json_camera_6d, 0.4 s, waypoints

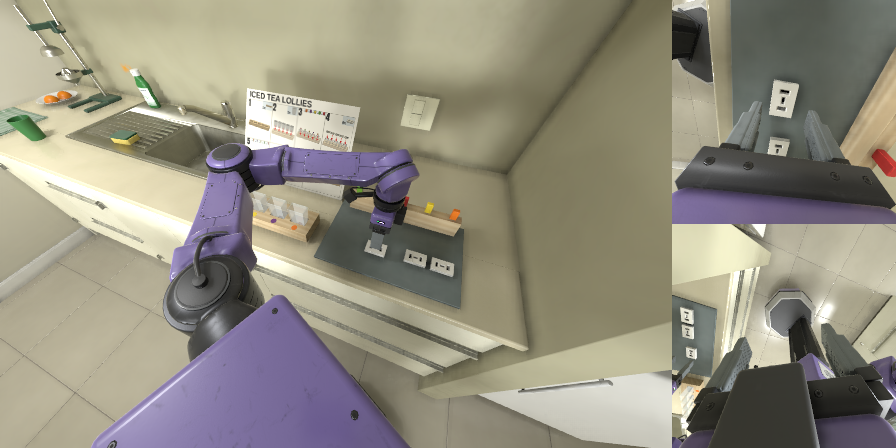R 361 198 151, 0 64 77, 15 76 -63, 94. L 117 31 605, 0 64 76, 37 -71 60, 56. Head 46 50. Camera 562, 0 -64 -77
{"right": {"position": [0.361, 0.198, 0.151], "rotation": [0.988, -0.115, 0.100, 0.152, 0.759, -0.633], "gripper": 0.094}, "left": {"position": [0.117, 0.031, 0.605], "rotation": [-0.927, -0.286, 0.242, 0.374, -0.709, 0.598], "gripper": 0.056}, "head": [0.809, 0.872]}

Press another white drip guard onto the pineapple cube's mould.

{"right": {"position": [0.361, 0.198, 0.151], "rotation": [0.989, -0.115, 0.097, 0.150, 0.757, -0.636], "gripper": 0.094}, "left": {"position": [0.113, 0.045, 0.618], "rotation": [-0.928, -0.283, 0.244, 0.374, -0.710, 0.596], "gripper": 0.056}, "head": [0.809, 0.872]}
